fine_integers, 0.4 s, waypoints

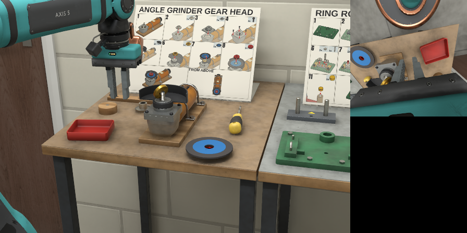R 337 -153 138, 1 -1 -100, 22 98 0, 21. Camera -780 -347 532, 92 5 -38, 4 -100 -3
33741,-15271,13845,3468,31160,-80,2108

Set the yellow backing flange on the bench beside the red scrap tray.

36299,-16665,15345,10303,28041,-929,5608
